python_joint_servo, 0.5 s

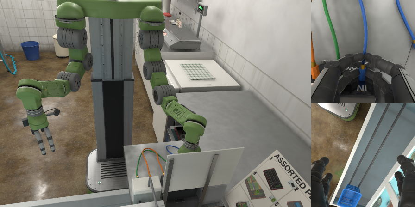R joints 20 -24 87 55 105 164 59, 443 -328 981, -1 0 -100, 90 44 0, 126, tips 18 -74 147, 18 74 147, -18 74 147, -18 -74 147. L joints 8 30 27 48 132 131 36, 634 277 911, 2 0 -100, -4 100 0, 0, tips 19 9 145, 18 -5 145, -18 -12 146, -18 11 146. Torso joints 735. Base. Camera 1242 -54 1694, -80 22 -55, 21 97 8
right.servo_j([0.349, -0.419, 1.510, 0.968, 1.839, 2.870, 1.030])
right.gripper.move(0.126)
right.move_thumb(0.018, -0.074, 0.147)
right.move_index(0.018, 0.074, 0.147)
right.move_middle(-0.018, 0.074, 0.147)
right.move_ring(-0.018, -0.074, 0.147)
left.servo_j([0.145, 0.530, 0.476, 0.838, 2.311, 2.289, 0.631])
left.gripper.move(0.000)
left.move_thumb(0.019, 0.009, 0.145)
left.move_index(0.018, -0.005, 0.145)
left.move_middle(-0.018, -0.012, 0.146)
left.move_ring(-0.018, 0.011, 0.146)
torso.move(0.735)
base.move(0.000, 0.000, 0.000)

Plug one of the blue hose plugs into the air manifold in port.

right.servo_j([0.348, -0.420, 1.511, 0.969, 1.839, 2.870, 1.031])
left.servo_j([0.170, 0.483, 0.575, 0.852, 2.226, 2.410, 0.562])
left.gripper.move(0.044)
left.move_thumb(0.019, 0.030, 0.146)
left.move_index(0.018, -0.030, 0.146)
left.move_middle(-0.018, -0.030, 0.146)
left.move_ring(-0.018, 0.030, 0.146)
